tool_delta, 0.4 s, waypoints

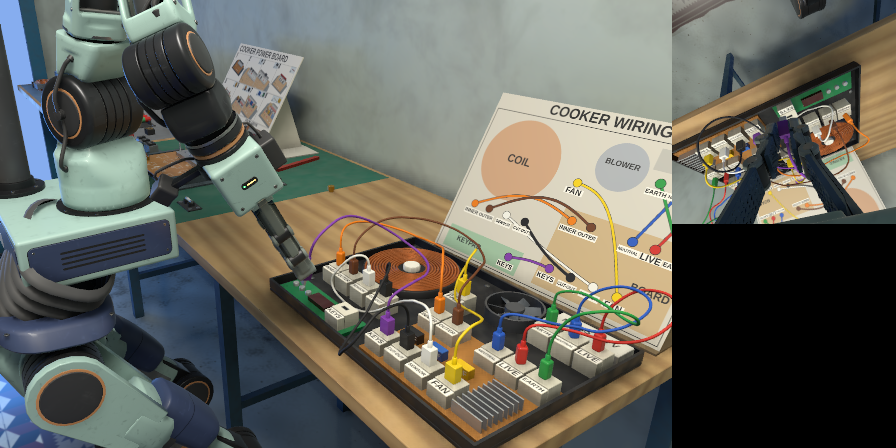R -50 324 681, 40 87 29, -43 -10 89, 15. Base. Camera 1257, 0 38 93, 100 0 0

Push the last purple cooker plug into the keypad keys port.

R485508534501479482485 B500500500
